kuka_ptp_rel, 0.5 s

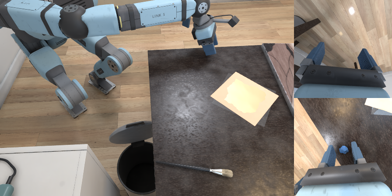R joints 91 -22 -90 35 75 -68 -144, 740 245 784, 42 19 -89, 41 -91 0, 46. L joints 63 71 -63 111 82 -94 38, 521 447 717, 0 0 -100, 0 100 0, 94. Torso joints 15. Camera 977 -355 1276, -42 42 -81, 73 68 -3

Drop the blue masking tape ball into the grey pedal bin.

R: PTP_REL {A1 -1.13, A2 -0.35, A3 -0.08, A4 -0.98, A5 -0.52, A6 1.29, A7 -1.47}
